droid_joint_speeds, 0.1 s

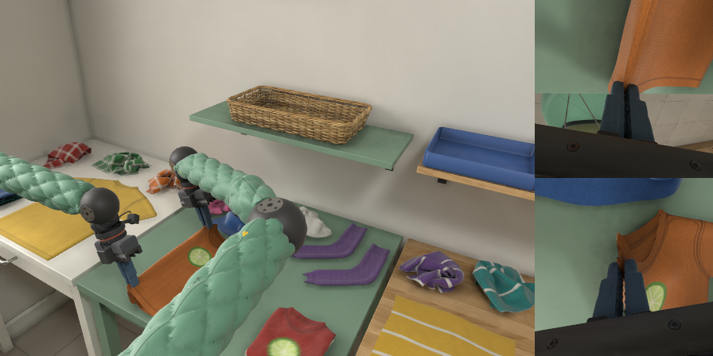R joints 100 6 -102 73 -86 100 66, 856 103 863, 0 -35 -94, -1 -94 35, 5. L joints 105 53 -104 134 99 -63 77, 556 105 864, 0 -34 -94, -1 -94 34, 3. Torso joints 496. Base. Camera 61 -545 1558, 77 43 -46, 50 -87 3

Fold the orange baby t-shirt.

[0.02, -0.23, -0.19, -0.20, 0.01, 0.11, 0.00, 0.94, -0.17, 0.26, 0.02, 0.01, 0.07, 0.26, -0.31, 1.00, 0.007, 0.000, 0.000, 0.00]
